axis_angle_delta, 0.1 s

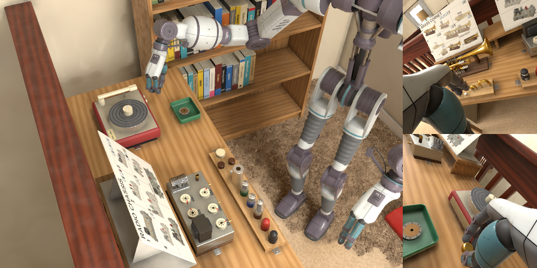R 454 -632 91, 0 -2 -100, 97 24 0, 15, tips 21 37 153, 34 73 155, 9 71 154. L 556 356 212, 0 0 -100, -100 0 0, 119, tips 21 14 152, 30 -130 154, 6 -130 154. Base. Camera 1369 478 1404, -48 -45 -75, -68 73 0

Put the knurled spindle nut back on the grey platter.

right position: 0.1 0.0 2.5; rotation: 0.07 0.03 1.00 9.8; gripper: 0.0; thumb: 0.1 1.1 -0.3; index: -0.1 -0.5 -0.1; middle: 0.0 -0.5 -0.2
left position: 0.0 0.0 0.0
base: 0.0 0.0 0.0
